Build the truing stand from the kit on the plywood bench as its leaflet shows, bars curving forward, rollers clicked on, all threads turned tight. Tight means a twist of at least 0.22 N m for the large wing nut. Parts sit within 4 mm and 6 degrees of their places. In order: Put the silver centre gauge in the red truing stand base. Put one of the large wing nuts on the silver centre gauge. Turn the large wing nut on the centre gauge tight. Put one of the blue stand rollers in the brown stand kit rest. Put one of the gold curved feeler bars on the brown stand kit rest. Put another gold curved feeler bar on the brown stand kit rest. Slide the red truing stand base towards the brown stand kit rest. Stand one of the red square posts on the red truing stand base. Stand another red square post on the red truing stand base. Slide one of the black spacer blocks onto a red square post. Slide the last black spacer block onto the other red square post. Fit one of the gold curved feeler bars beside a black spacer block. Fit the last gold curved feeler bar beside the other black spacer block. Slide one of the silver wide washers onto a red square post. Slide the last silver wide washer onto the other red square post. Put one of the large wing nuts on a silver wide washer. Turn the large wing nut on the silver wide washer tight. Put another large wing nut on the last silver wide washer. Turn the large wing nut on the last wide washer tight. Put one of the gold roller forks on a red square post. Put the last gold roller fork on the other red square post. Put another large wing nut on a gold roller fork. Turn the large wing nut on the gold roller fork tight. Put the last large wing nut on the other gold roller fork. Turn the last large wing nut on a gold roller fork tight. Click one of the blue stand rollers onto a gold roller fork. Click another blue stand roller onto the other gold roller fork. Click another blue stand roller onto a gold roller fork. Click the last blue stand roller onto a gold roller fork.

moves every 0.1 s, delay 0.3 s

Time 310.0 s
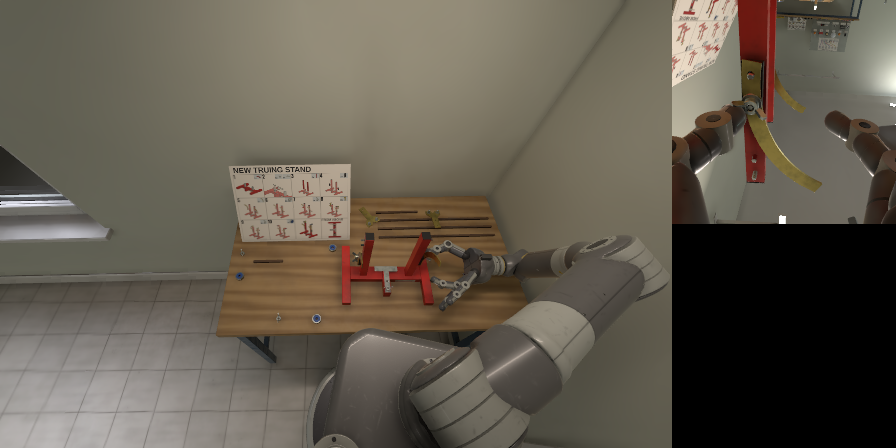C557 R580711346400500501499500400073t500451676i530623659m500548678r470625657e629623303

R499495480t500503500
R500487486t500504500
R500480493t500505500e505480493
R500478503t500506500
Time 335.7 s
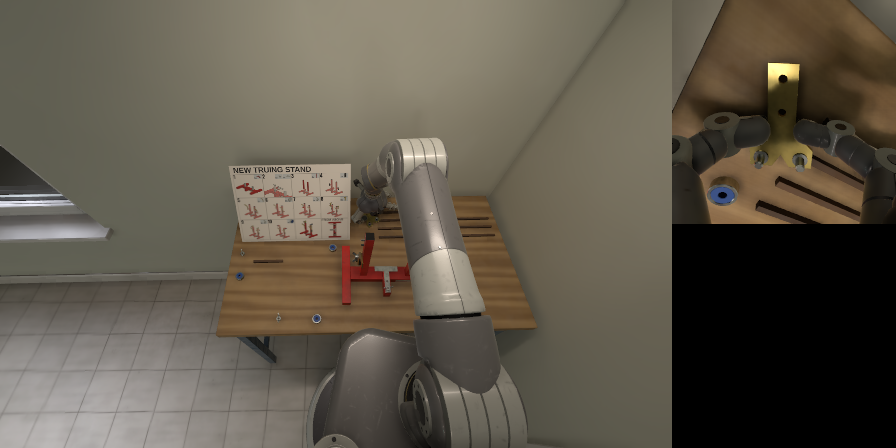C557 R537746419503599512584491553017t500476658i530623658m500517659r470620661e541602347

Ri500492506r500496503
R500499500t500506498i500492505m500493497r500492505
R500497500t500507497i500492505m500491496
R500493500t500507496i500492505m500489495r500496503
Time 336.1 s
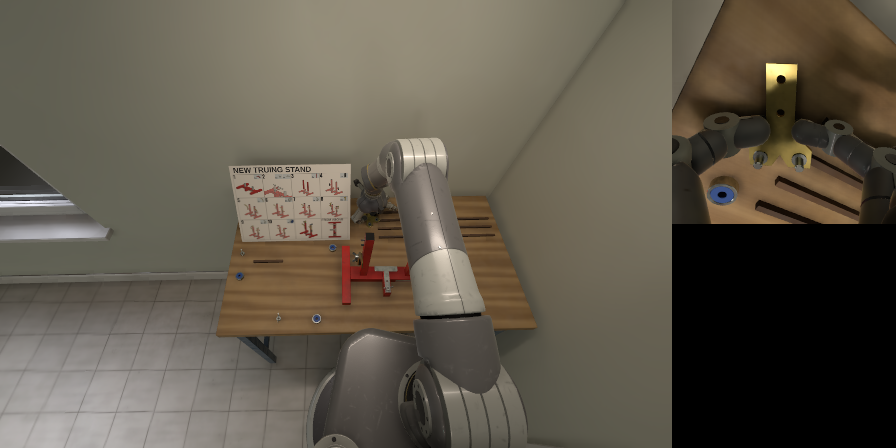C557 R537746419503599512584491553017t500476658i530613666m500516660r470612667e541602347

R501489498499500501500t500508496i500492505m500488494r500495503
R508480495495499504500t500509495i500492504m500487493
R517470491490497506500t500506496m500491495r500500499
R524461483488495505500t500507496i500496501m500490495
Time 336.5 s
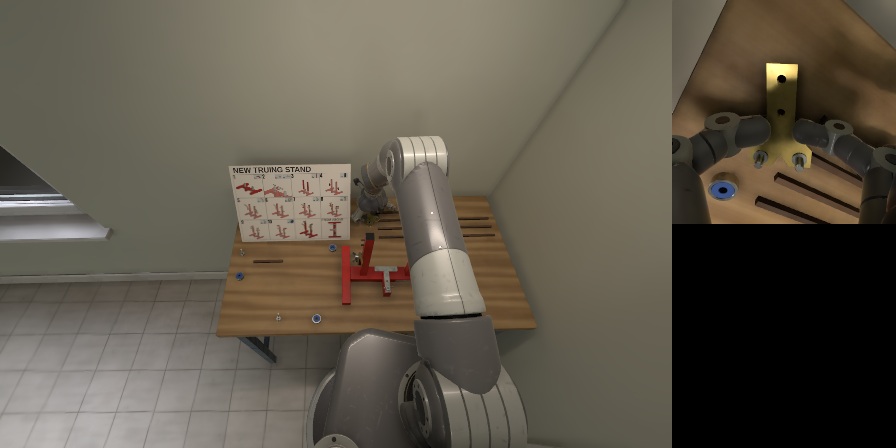C557 R537744419503599512584492553016t500477658i530604672m500517660r470607671e541601347

R524454475487493502500t500508496i500497501m500488494
R515450468486491497500t500509495m500487493
R504451464485490491500m500486493
R490455462485489483500
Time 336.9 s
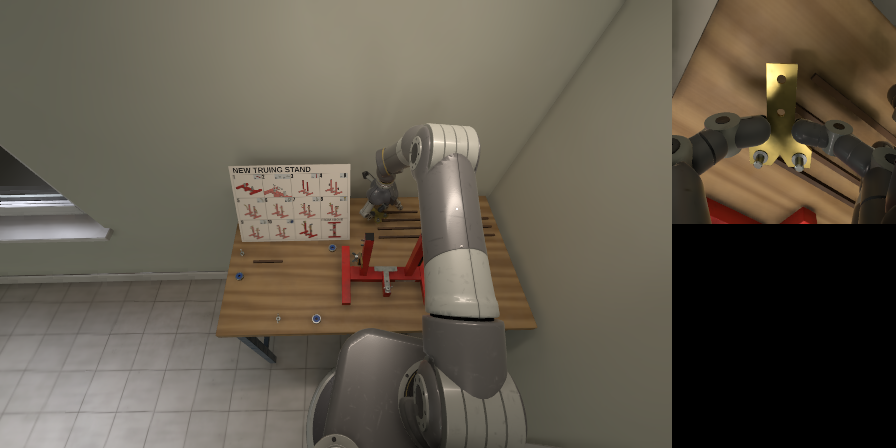C557 R544730413496600498581504558016t500477658i530596675m500517660r470601675e550593345

R479459463485488476500
R472466466487487472500e435494488
R469472471488487471500
R469477473489487470500
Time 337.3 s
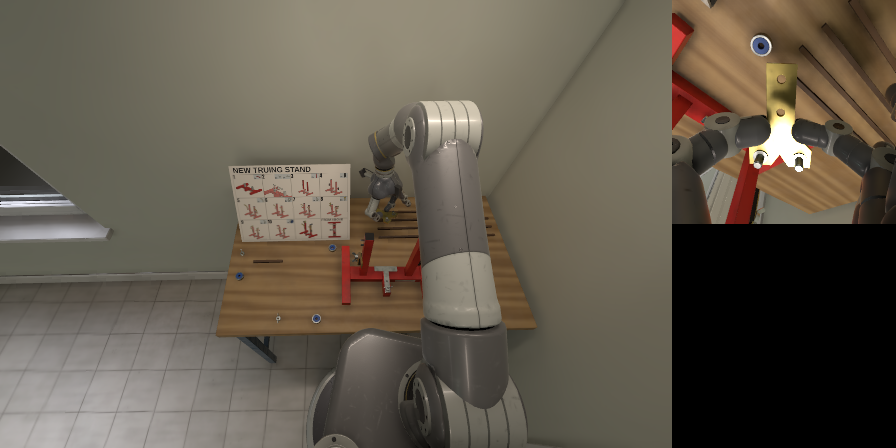C557 R544710397515597479572504569016t500477659i530595676m500516660r470601674e543578339

R466479473490486469500
R464480472490485468500
R462480468488484466500
R461479465487483465500
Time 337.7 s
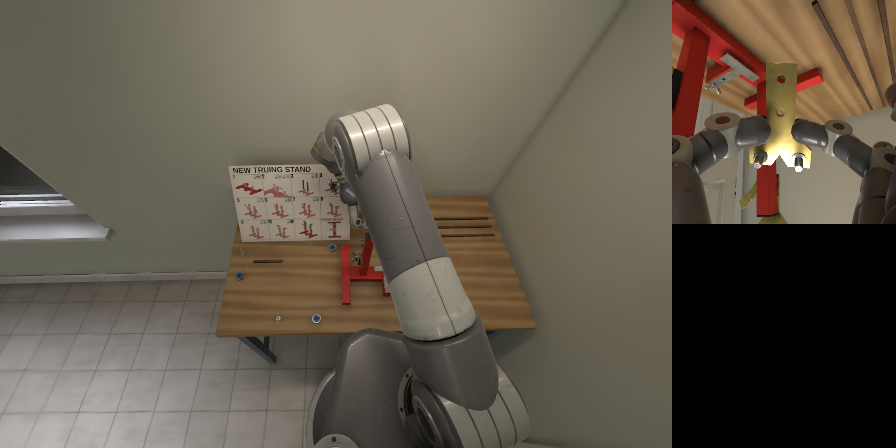C557 R532698384557577472556489582016t500477659i530595676m500516660r470601674e515577333

R468478464487483469500
R482479465486484474500
R500484474487488482500
R512490485490493489500
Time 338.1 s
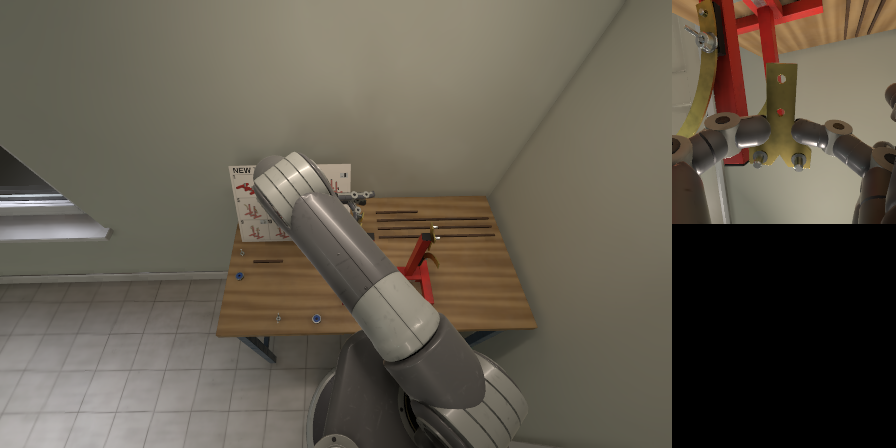C557 R517688370591537481527484595016t500477659i530595676m500516660r470601674e486590322

R512495494493497494500
R506499498
R501500499
hold
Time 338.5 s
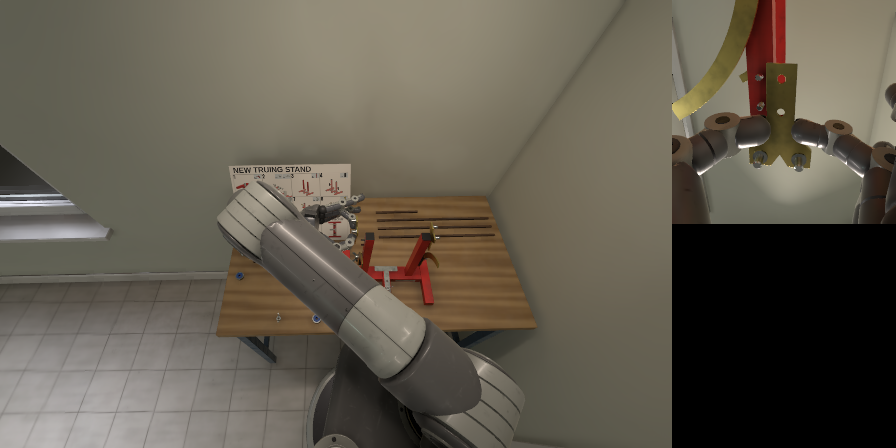C557 R518681361599513491509496600016t500477659i530595676m500516660r470601674e474594311

hold
R501500495500501498500
R501500489500501497500
R501500489500501497500
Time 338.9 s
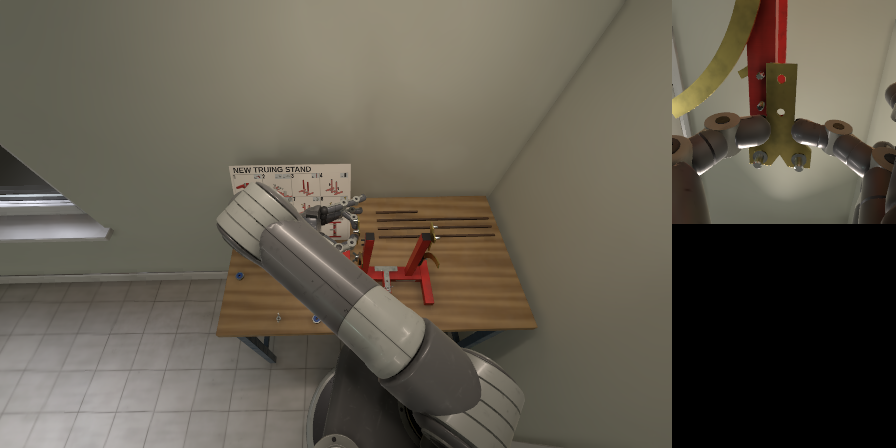C557 R518681361599512491509498600016t500477659i530595676m500516660r470601674e474595310

R501499491500501497500
R502500494
R502500497
R503500499
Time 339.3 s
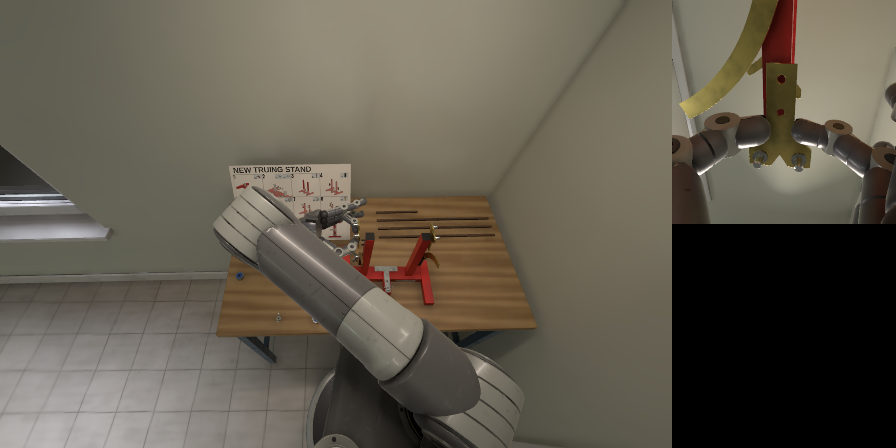C557 R519681357599508490510497599016t500477659i530595676m500516660r470601674e473596310

R504499499
R506499500
R507500500
R507500500
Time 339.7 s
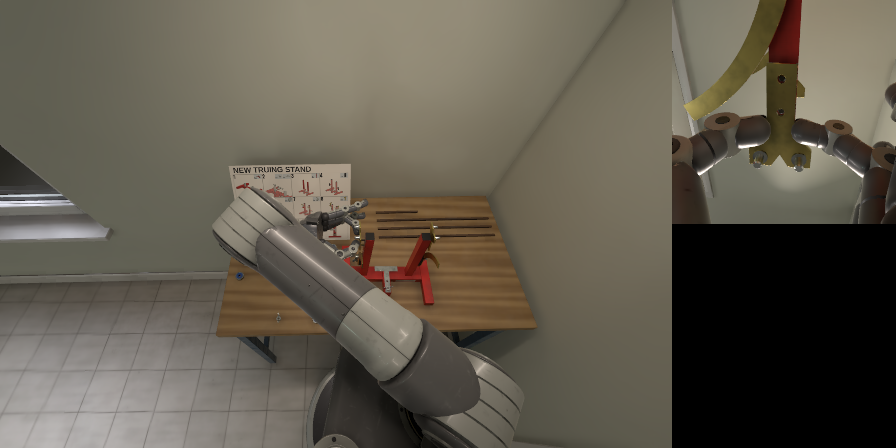C557 R520681356599507490510497599016t500477659i530595676m500516660r470601674e472596309

R506500500
R504500500
hold
hold
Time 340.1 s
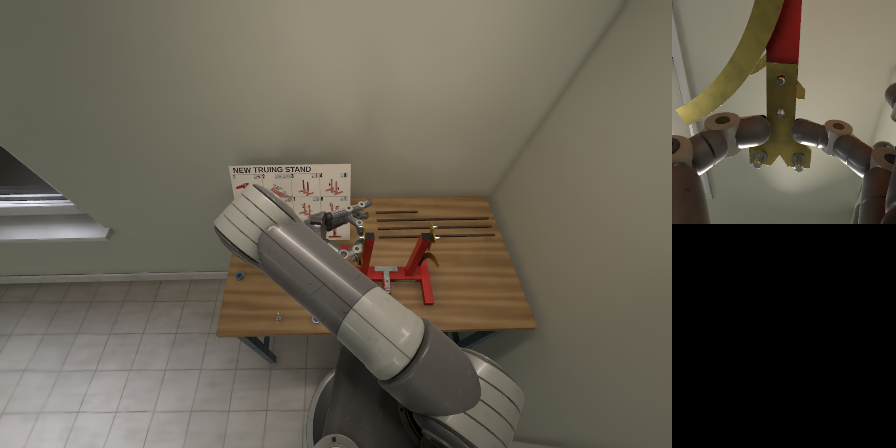C557 R523681356599507490511497599016t500477659i530595676m500516660r470601674e473595310

Rt500507496m500490495r500506497
R500500500t500503499m500496499r500502499
Rt500499500m500501500r500499500
R501500499t500498500m500502500r500497502
R500500499t500496500m500504500
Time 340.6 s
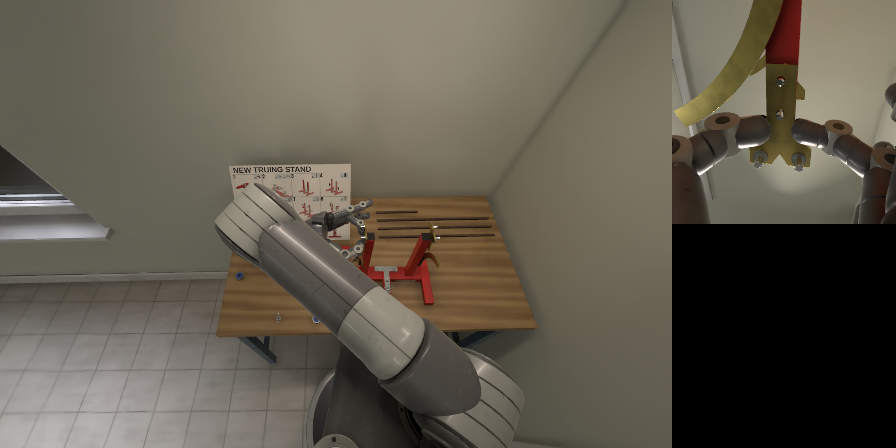C557 R523681356599507490511497599016t500477659i530595676m500516660r470602674e473595310

R496500500t500495500m500505500
R488499501t500497499i500514493m500508500r500511493
R482499501t500499499i500520489m500505500r500513491
R481499501i500520488r500518487
